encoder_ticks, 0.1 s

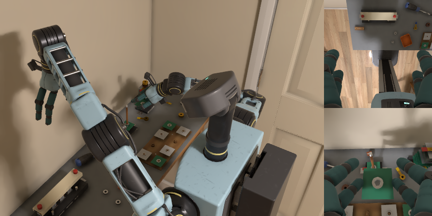R joints 2 66 1 122 46 -65 123, 535 -365 198, 73 -1 -69, -1 -100 0, 55, tips 19 -36 131, 19 35 131, -19 30 131, -19 -32 131. L joints 144 2 -138 39 -26 111 -65, 506 119 514, 0 0 -100, 0 -100 0, 112, tips 19 66 131, 19 -66 131, -19 -66 131, -19 66 131. Torso joints 705. Base. Camera -214 786 1302, 38 -67 -64, -86 -51 3
2070,2793,2057,3438,2573,1313,3445,55,19,-36,131,19,35,131,-19,30,131,-19,-32,131,3687,2068,475,2496,1750,3309,1310,112,19,66,131,19,-66,131,-19,-66,131,-19,66,131,705,0,0,2048

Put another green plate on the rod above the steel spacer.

2289,2686,1883,3309,2521,1286,3390,54,19,-36,131,19,35,131,-19,23,130,-19,-24,130,3685,2067,475,2493,1751,3311,1310,112,19,66,131,19,-66,131,-19,-66,131,-19,66,131,705,0,0,2048
